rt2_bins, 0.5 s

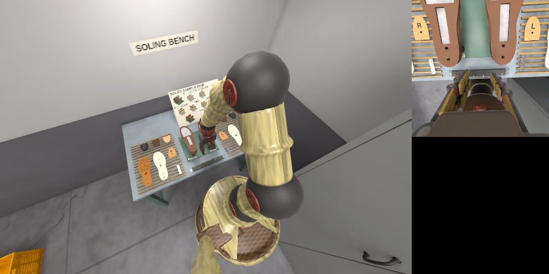R 404 -13 158, 0 1 -100, -1 -100 -1, 51. Base. Camera 38 163 955, 48 -22 -85, -41 -91 0

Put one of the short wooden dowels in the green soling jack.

0 110 92 62 129 127 128 220 128 128 128
